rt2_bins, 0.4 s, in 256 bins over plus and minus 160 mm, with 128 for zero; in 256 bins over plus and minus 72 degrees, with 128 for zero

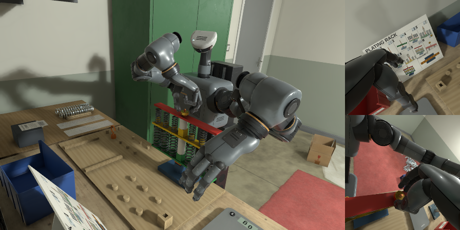R 374 237 1203, 0 1 -100, -81 59 0, 30, tips 17 23 124, 26 70 125, 6 70 125, -13 40 66. L 560 532 1174, 0 -26 -97, -100 1 0, 96, tips 17 13 122, 29 -106 123, 6 -107 125, -18 -107 121. Camera 898 809 1486, -59 -72 -38, -79 61 6

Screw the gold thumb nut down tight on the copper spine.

0 128 129 122 128 128 126 196 127 128 128 127 123 128 128 124 128 128 128 128 128 128 128 128 128 128 0 128 128 128 128 128 128 128 128 128 128 128 128
